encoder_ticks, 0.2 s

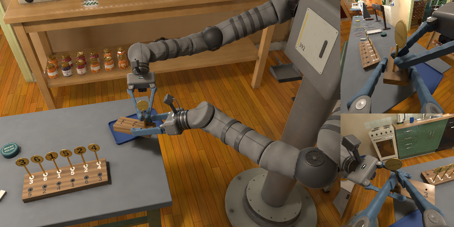R joints 62 8 -40 48 -106 83 87, 709 63 998, 8 91 -41, 100 -8 0, 3. L joints 70 37 -87 96 24 -43 -109, 724 61 954, 82 -41 -40, -50 -85 -16, 59. Camera 740 779 1693, -12 -71 -69, -98 18 -2
2759,2138,1598,2594,841,2993,3042,3,2841,2464,1053,3146,2320,1564,803,59

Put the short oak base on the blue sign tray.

2756,2136,1597,2589,843,2990,3037,0,2840,2465,1053,3146,2318,1564,804,49
